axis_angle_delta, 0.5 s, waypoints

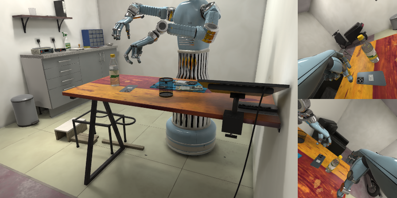R 575 -174 1027, 0 -1 -100, 93 36 0, 108, tips 16 23 127, 25 155 127, 7 155 127, -11 156 122, -28 155 104. L 683 92 898, 0 -1 -100, -91 42 0, 33, tips 16 -65 127, 26 -114 127, 6 -114 127, -9 -63 72, -21 -61 63. Camera 1383 1036 1067, -61 -72 -33, -76 65 -3

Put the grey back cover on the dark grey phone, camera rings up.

right position: 1.3 -4.7 0.6; rotation: 0.10 0.13 -0.99 3.3; thumb: 0.0 0.0 0.0; index: 0.0 0.0 0.0; middle: 0.0 0.0 0.0; little: 0.0 0.2 -0.1
left position: 2.6 -3.7 -9.9; rotation: 0.00 -0.04 -1.00 5.9; gripper: 3.3; thumb: 0.0 0.1 0.0; index: 0.0 0.0 0.0; middle: 0.0 0.0 0.0; ring: 0.0 0.0 -0.1; little: 0.1 0.0 0.0
